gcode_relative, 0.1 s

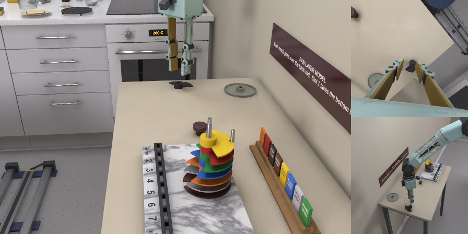R 833 343 968, -1 -2 -100, -65 76 -1, 46. Base. Camera 779 -788 1377, 3 88 -47, 100 -4 0

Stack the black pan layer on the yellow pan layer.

G91 G1 X-0.1 Y5.0 Z-9.2 A0.0 B0.0 C0.5 S45.7
